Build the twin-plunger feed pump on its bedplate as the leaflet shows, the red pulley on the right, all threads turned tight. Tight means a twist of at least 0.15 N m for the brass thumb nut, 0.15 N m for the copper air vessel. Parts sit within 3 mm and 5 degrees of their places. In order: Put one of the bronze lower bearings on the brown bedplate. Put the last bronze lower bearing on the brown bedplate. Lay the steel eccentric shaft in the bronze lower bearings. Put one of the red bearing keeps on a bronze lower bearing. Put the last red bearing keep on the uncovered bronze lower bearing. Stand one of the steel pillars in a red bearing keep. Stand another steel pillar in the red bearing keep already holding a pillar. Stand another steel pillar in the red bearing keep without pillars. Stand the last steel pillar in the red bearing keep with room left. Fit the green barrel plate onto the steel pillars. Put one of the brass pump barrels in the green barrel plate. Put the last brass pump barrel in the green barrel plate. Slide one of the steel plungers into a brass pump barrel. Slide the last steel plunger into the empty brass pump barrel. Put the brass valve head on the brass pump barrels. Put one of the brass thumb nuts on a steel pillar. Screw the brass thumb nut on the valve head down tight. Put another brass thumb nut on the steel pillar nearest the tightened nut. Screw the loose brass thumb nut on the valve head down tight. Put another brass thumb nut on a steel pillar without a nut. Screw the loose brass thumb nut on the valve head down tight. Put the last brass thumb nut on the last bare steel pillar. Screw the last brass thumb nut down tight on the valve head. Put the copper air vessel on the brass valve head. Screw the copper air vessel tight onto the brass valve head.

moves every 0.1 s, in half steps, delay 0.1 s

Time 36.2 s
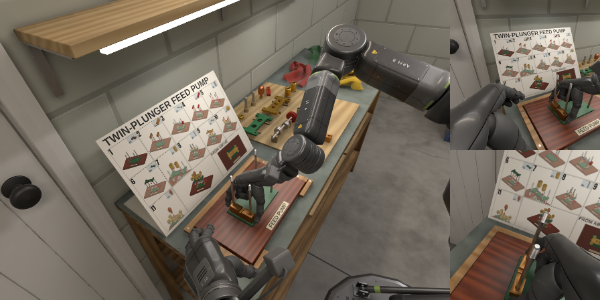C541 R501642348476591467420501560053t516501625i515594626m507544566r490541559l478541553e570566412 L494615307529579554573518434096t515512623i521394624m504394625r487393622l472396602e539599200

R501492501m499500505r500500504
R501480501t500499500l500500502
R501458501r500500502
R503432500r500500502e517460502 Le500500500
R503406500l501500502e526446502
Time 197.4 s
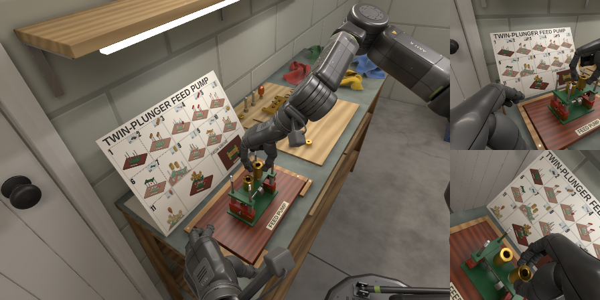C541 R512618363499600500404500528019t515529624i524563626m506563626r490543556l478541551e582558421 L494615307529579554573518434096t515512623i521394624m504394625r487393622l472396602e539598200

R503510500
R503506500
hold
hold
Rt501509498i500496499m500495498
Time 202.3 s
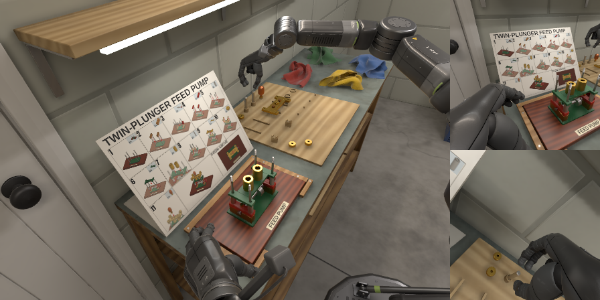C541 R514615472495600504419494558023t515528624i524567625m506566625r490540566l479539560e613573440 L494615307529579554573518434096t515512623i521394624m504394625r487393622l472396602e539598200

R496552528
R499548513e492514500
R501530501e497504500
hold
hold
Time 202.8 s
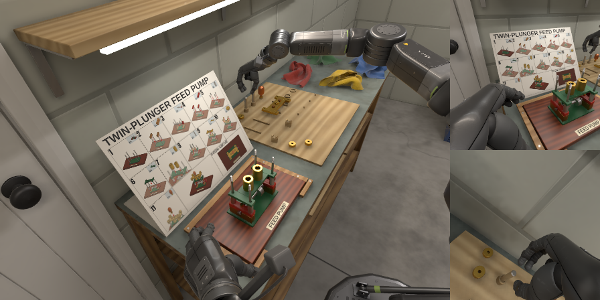C541 R513626478495600504419493559023t515528624i524567625m506566625r490540566l479539560e611576440 L494615307529579554573518434096t515512623i521394624m504394625r487393622l472396602e539598200

R501496499
hold
R499504501
R492514503
R490524505499502501500
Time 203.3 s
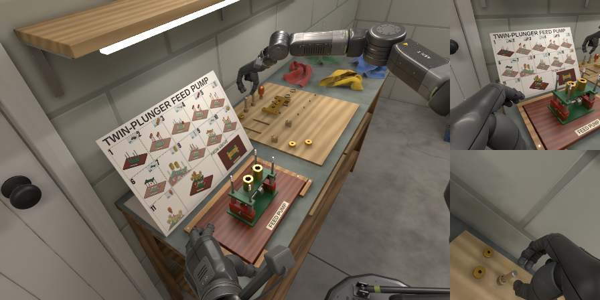C541 R512627478495600504419493559023t515528624i524567625m506566625r490540566l479539560e610576440 L494615307529579554573518434096t515512623i521394624m504394625r487393622l472396602e539598200

R492528503
R499528501
R501526499
R503520497
hold
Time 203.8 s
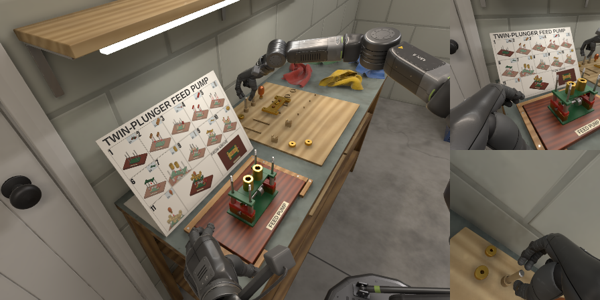C541 R511634479494600504420493559023t515528624i524567625m506566625r490540566l479539560e609578440 L494615307529579554573518434096t515512623i521394624m504394625r487393622l472396602e539598200

hold
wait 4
R501496496
hold
hold
hold
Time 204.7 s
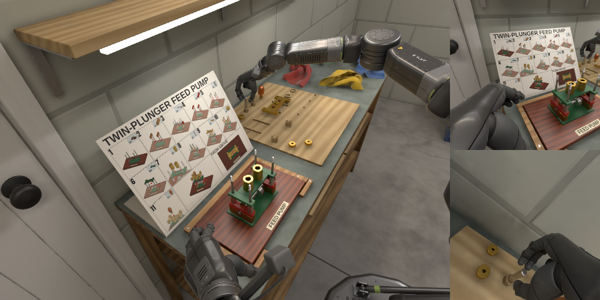C541 R511634479494600504420493559023t515528624i524567625m506566625r490540566l479539560e609579440 L494615307529579554573518434096t515512623i521394624m504394625r487393622l472396602e539598200

Rt500502500i500498500m500497500
Rt500504500i500496500m500495500
Rt500504500i500496500m500495500
Rt500504500i500496500m500494500
Rt500503500i500496500m500494500
Rt500503500i500496500m500494500
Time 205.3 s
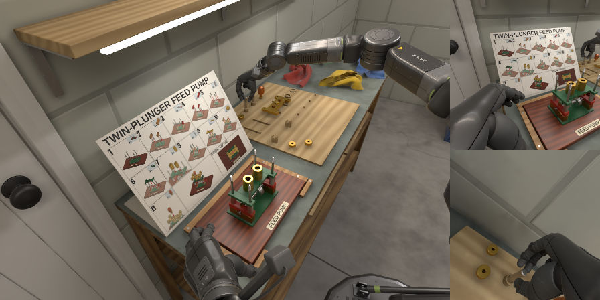C541 R511634479494600504420493559014t515532624i524562625m506561626r490540566l479539560e609579440 L494615307529579554573518434096t515512623i521394624m504394625r487393622l472396602e539598200

Rt500503500i500495500m500494499
Rt500504500i500495500m500494499
Rt500504500i500495500
Rt500502500i500499500m500500499
Rt500506498i499498499m500499499r500500498l500500499
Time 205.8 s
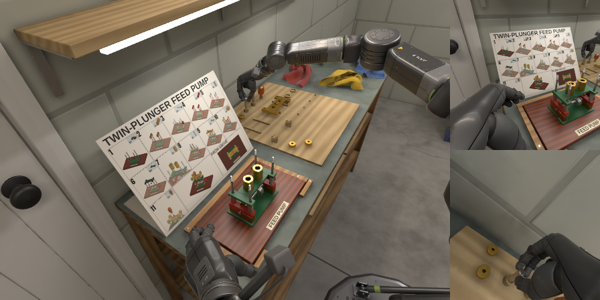C541 R511634479494600504420493559004t515535625i524556626m506552625r490540566l479539560e609579440 L494615307529579554573518434096t515512623i521394624m504394625r487393622l472396602e539598200

Rt501510496i498496498m500497498r500500497l500500497
R501496499t501511496i498494497l501500497
R501488499i499492497m499495498r500500497
R501478499r500500497l501501498
R501470499t501510497l501500498
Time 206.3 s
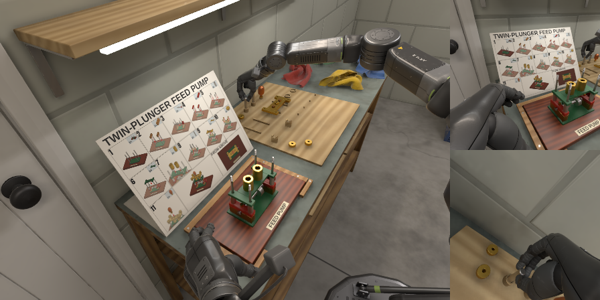C541 R511634479494600504420493559002t515537624i524557625m506552624r490540563l479539557e609579440 L494615307529579554573518434096t515512623i521394624m504394625r487393622l472396602e539598200

R501468499t501506498i498494498m500501501r500500497l500500498
R501456499l500500498
R501442493i498493498r500500497l500500498
R506426476r500501498l500501498e513470498
R512422451
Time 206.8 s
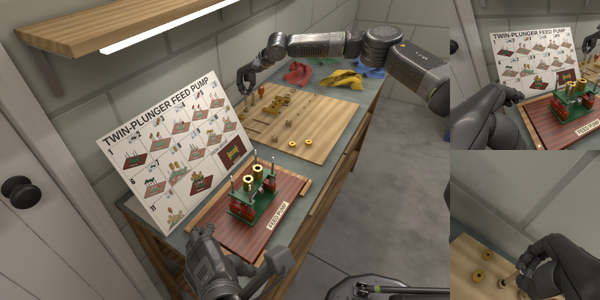C541 R511624478494600504420493559001t515538623i524557626m506550624r490540559l479540553e610575440 L494615307529579554573518434096t515512623i521394624m504394625r487393622l472396602e539598200

R521436421
R524458397t502508498i498492497r499501499l500501499
R523470383t502509497m501500500
R520470380i498491496r500501499l500501499e521486501
R513470379t502509497r500501499e506480497
